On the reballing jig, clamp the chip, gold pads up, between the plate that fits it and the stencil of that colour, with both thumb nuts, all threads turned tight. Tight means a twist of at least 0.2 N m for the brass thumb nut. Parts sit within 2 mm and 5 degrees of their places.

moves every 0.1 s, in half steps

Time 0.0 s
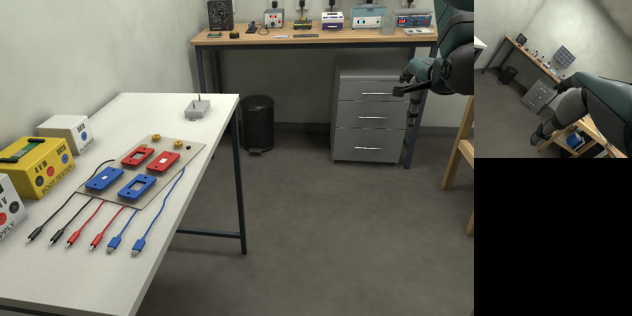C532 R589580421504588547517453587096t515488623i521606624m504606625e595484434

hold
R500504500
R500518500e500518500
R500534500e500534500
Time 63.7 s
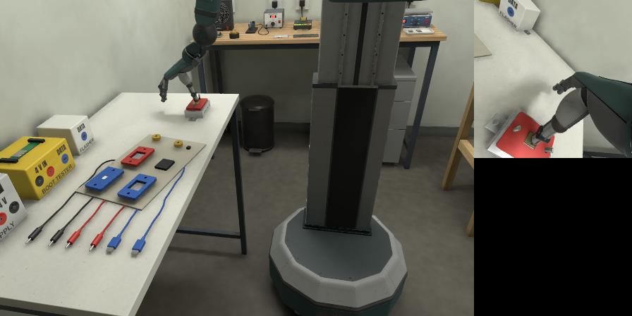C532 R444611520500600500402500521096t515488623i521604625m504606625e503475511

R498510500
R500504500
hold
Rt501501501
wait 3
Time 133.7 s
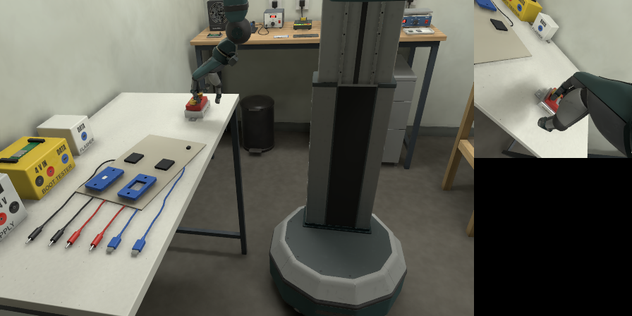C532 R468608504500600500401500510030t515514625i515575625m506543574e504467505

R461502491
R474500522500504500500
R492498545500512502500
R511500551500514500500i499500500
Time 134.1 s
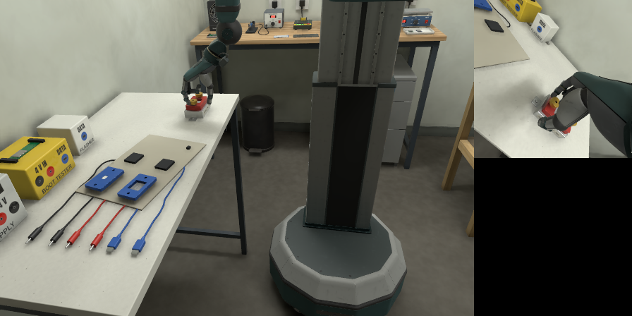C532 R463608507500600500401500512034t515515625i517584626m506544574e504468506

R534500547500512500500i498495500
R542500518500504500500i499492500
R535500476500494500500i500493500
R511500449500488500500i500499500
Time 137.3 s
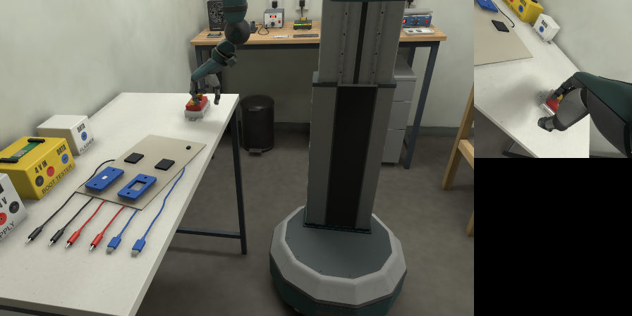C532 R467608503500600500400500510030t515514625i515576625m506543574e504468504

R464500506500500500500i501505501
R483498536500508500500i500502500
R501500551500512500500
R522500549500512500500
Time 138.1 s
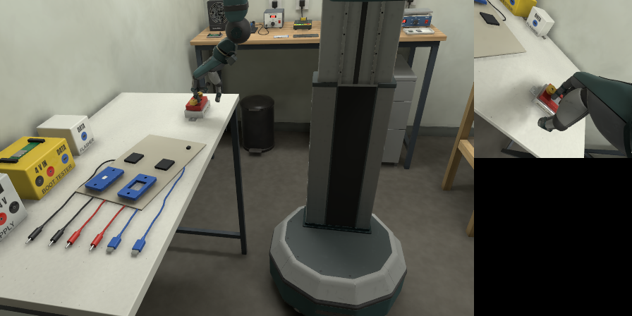C532 R469608510500600500401500515031t515514625i513578625m506544574e504468508

R471500448500486500500i502503500
R460502475
R466500506500500500500i500504500
R483498536500508500500i500501500
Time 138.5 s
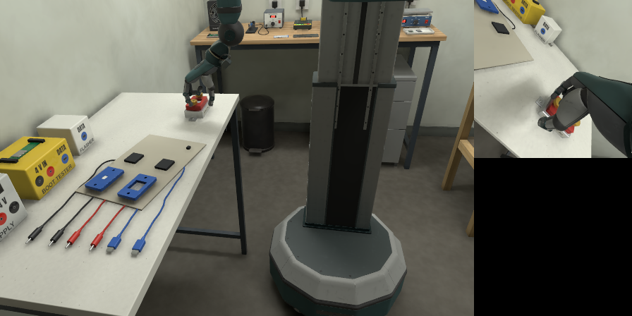C532 R463608504500600500400500509032t515515625i515579625m506544574e504468504

R501500551500512500500
R522500549500512500500i498498500
R541500534500510500500i498494500
R541500497500500500500i499492500
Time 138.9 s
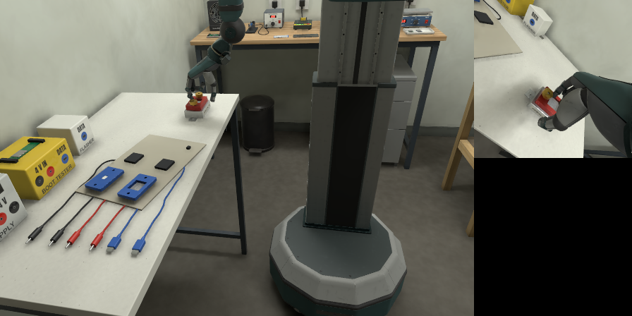C532 R467608512500600500401500517033t515515625i515582626m506544574e504468509

R523500461500492500500
R496500444500488500500i500499500
R471500448500486500500i502503500
R462502475
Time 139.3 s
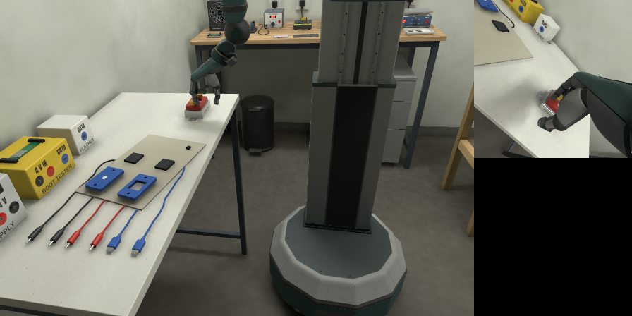C532 R467608503500600500400500509030t515514625i515576625m506543574e504468504

R466500506500500500500i500505500
R483500536498508500500i500501500
R503500549498512500500
R526500549500512500500
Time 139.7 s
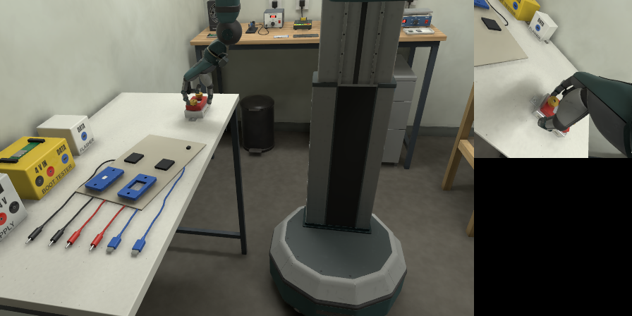C532 R463608508500600500401500513035t515515625i517585625m506544574e504468507

R546500537500510500500i498493500
R547500498500502500500i499491500
R527500460500492500500
R496500444500486500500i500499500
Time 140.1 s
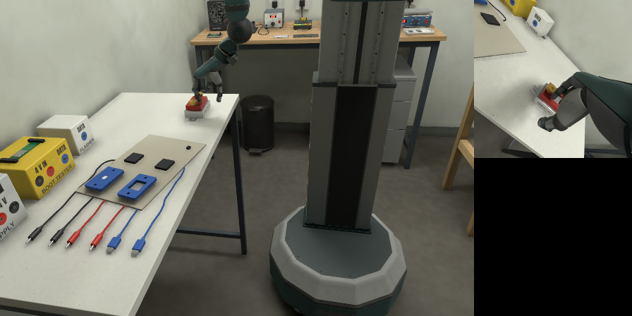C532 R471608508500600500401500514031t515514625i514578625m506544574e504468507

R471500448500486498500i500501500
R461500477i501503500
R464500510500502500500
R481498537500510502500i500501500
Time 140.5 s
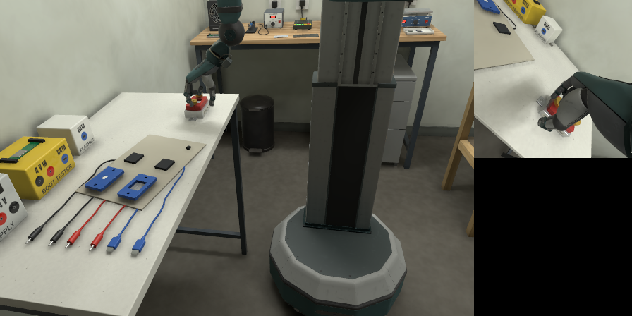C532 R464608503500600500400500509032t515515625i515579625m506544574e504468504

R501498551500512500500
R525498553500512500500i498499500
R544500538500510500500i498493500
R545500498500502500500i499491500
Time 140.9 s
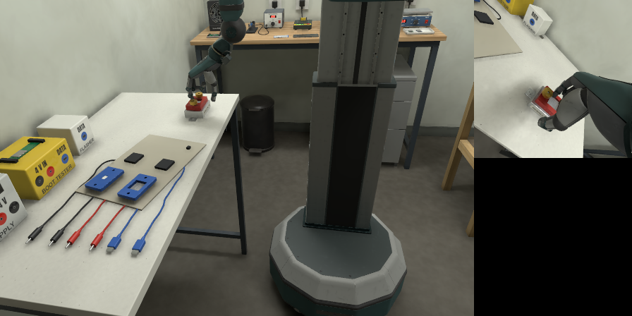C532 R466608512500600500401500516034t515515625i515584625m506544574e504468510

R527500460500492500500i500496500
R500500443500486500500i500499500
R477500447500486500500i501501500
R477500471
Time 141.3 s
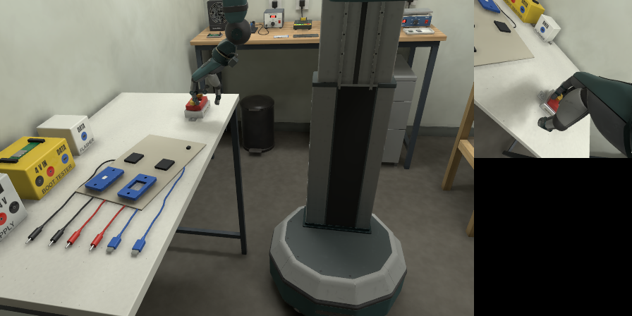C532 R468608503500600500400500509031t515514625i515578625m506544574e504468503

R489500496
R496500511500502500500
R499500518500504500500
R498500522500506500500
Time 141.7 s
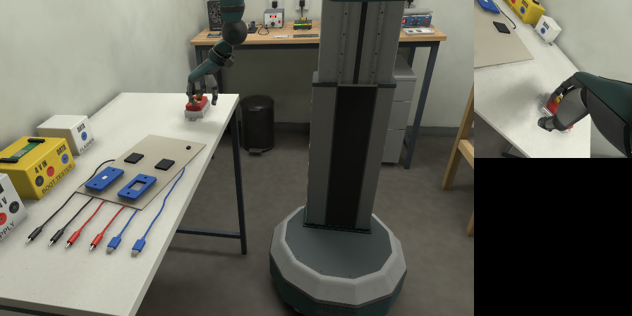C532 R467608504500600500400500509031t515515625i516579626m506544574e504468504

R498500524500506500500
R494500523500506500500i498502500
R490500525
R485500526i495505500
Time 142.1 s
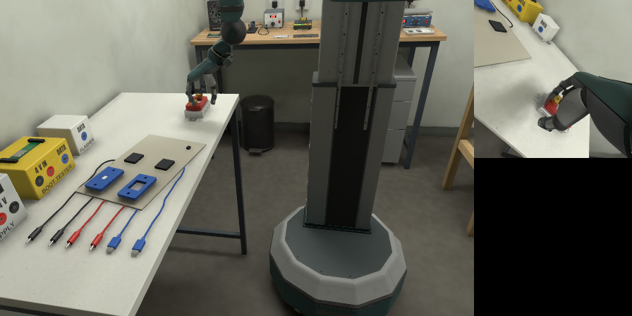C532 R466608505500600500401500511029t515515625i520574625m506544574e504468505

R483502525i494507500
R483502525500506500500i493510500
R485502528i492514500
R485502528i491517500
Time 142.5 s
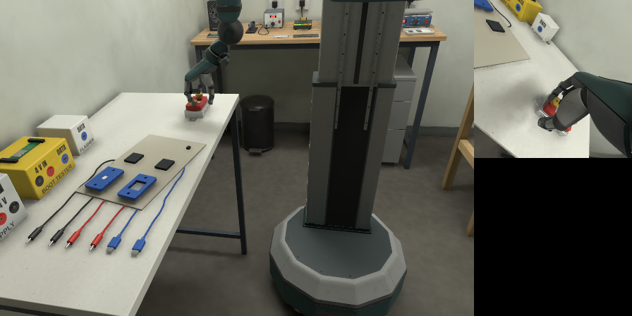C532 R464608505500600500401500511026t515515625i520568625m506544574e504468505

R485500528i490520500
Ri490522500
Ri489525499
Ri488527499
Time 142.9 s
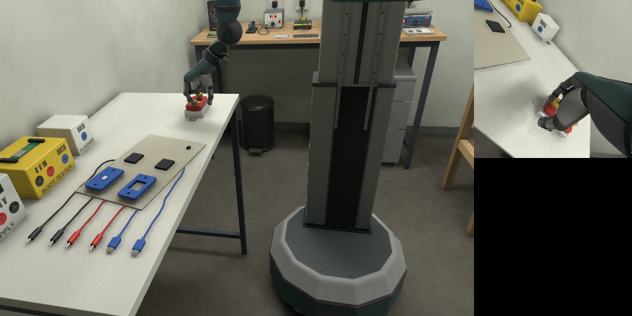C532 R463608504500600500401500511026t515515625i518568624m506544574e504468505

Ri488529498
Ri486531497
Ri485533497
Ri484534496
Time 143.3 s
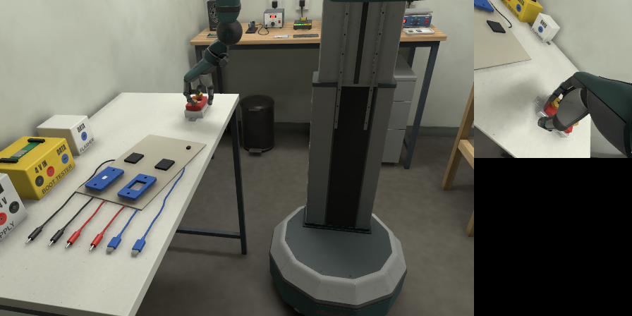C532 R463608504501600500401501511027t515515625i517569624m506544574e504468504

R488500534i484535495
Ri484537494
Ri484538493
Ri484538492
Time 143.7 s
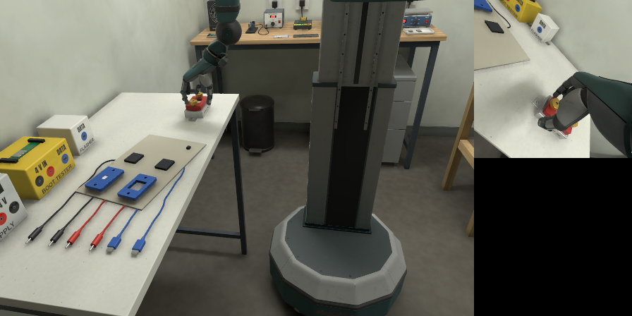C532 R462608506500600500401500512041t515515625i511599623m506544574e504468506

R500502522500504500500i499493501
R501500504i504475505
R494500499i504473505
R491500503i504484502
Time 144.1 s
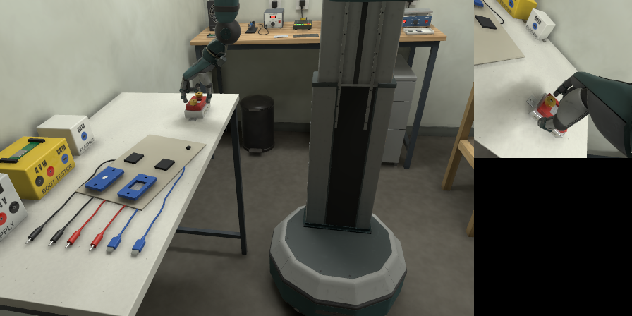C532 R461608508500600500401500513035t515514625i513586625m506544574e504469507

R493500503i502493500
R498500502
hold
hold
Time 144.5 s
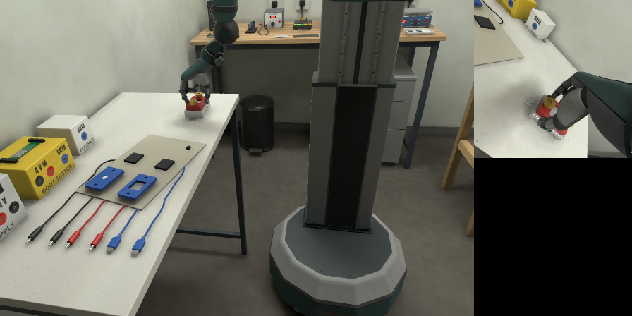C532 R460608508500600500401500513032t515515625i515579625m506544574e504469507

R500500502
hold
hold
hold
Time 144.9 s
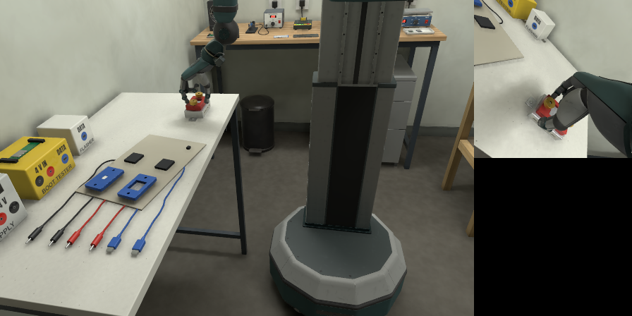C532 R460608509500600500401500513032t515515625i515579625m506544574e504469507

R511500508500502500500
R524500514500504500500
R535500520500506500500
R544500518500506500500
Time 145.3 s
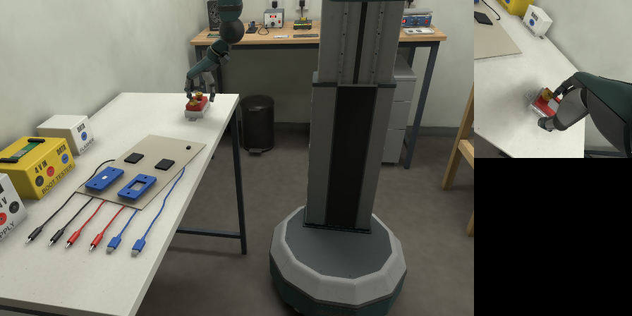C532 R466608512500600500401500517032t515515625i515581625m506544574e504468509

R536500490500498500500
R522500459500490500500
R496500444500486498500
R471502444500486498500
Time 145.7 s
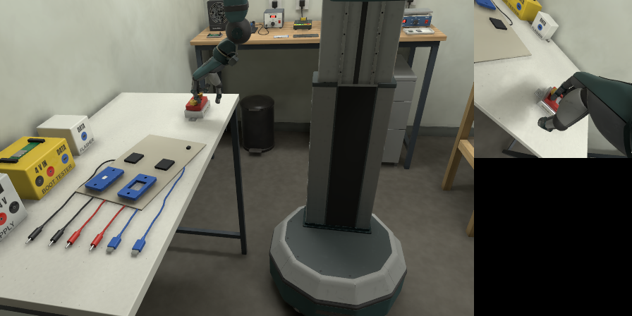C532 R469608505500600500401500511029t515515625i515575625m506543574e504468506

R459502470i501505501
R462502505500500500500
R481498535500508502500
R501498551500512500500
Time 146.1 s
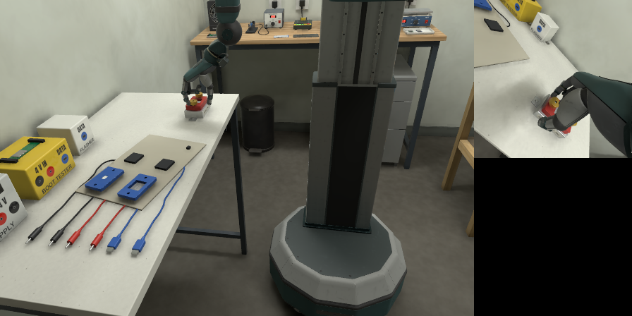C532 R463608506500600500401500511033t515515625i516582626m506544574e504468505

R522500547500512500500i499497500
R541500534500510500500
R539500497500500500500i499492500
R524500460500492500500i500495499
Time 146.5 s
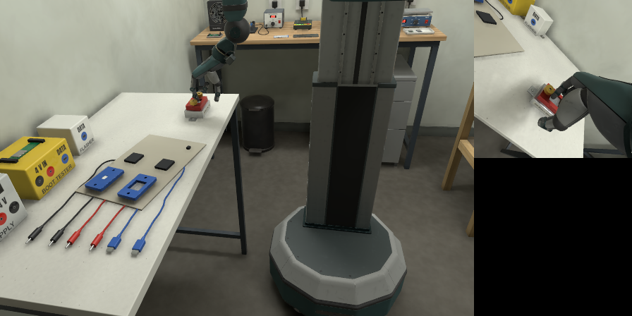C532 R469608510500600500401500515031t515514625i514578626m506544574e504468509

R498500445500486500500i500499500
R471502446500486500500i502503500
R462502473
R466500506500502500500i500505500
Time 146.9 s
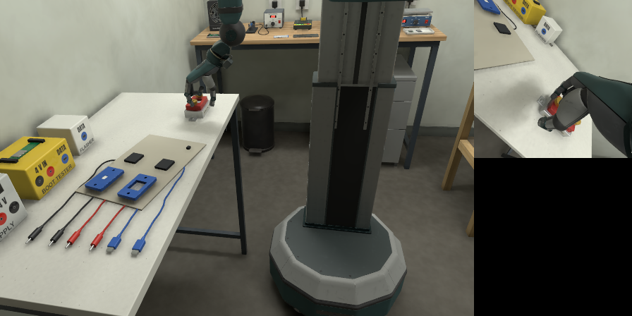C532 R464608503500600500400500509031t515515625i515579625m506544574e504468503

R483498536500508500500i500501500
R503498549500512500500
R526498549500512500500
R544500536500510500500i498493500
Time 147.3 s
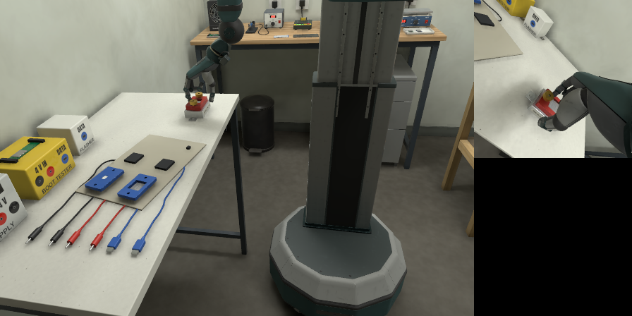C532 R466608512500600500401500516034t515515625i515584625m506544574e504468508

R547500498500500500500i499491500
R529500461500492500500
R498500443500486498500i500499500
R475500445500486498500i500501500
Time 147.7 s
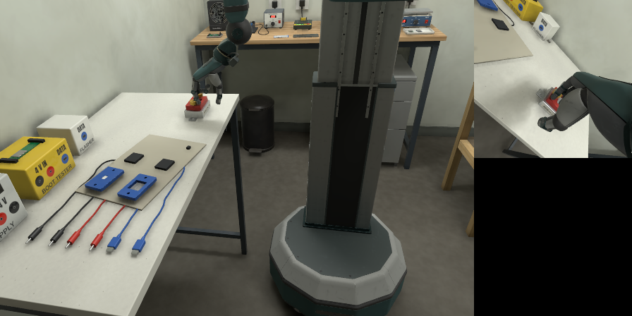C532 R469608504500600500400500510031t515514625i515578625m506544574e504468505

R477500469500492500500
R489500496
R496500513500504500500
R498500520500506500500
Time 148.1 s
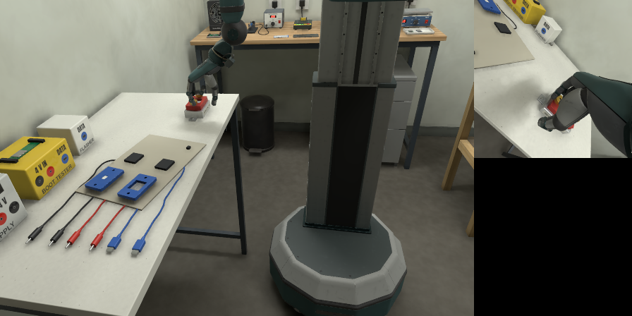C532 R467608503500600500400500509031t515515625i515578625m506544574e504468503

R498500522500506500500
R498500524500506500500i499502500
R493500525
R490500525i497504500
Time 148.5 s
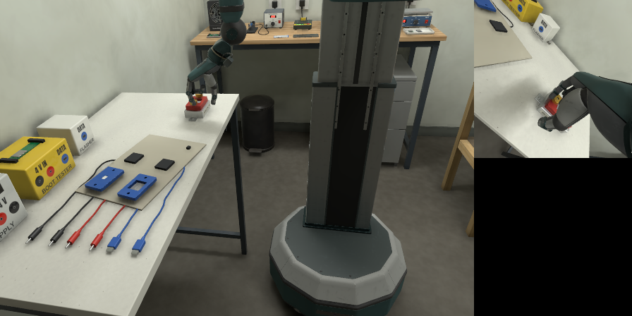C532 R466608505500600500401500511029t515515625i520575626m506544574e504468505

R485500526500504500500
R483502525i495508500
R483502527i493511500
R483500527500506502500i492515500
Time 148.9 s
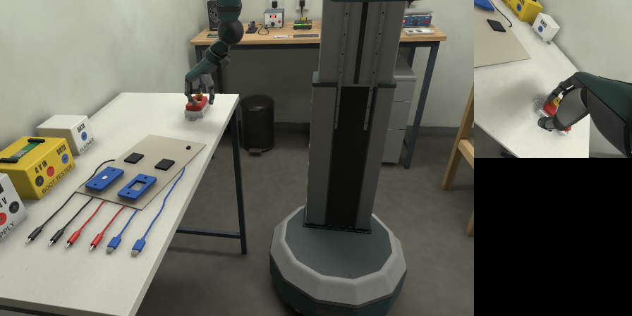C532 R464608505500600500401500511026t515515625i520568625m506544574e504468505

R483500527i491519500
R483500529i491522500
Ri490525500
R486500530i489528500
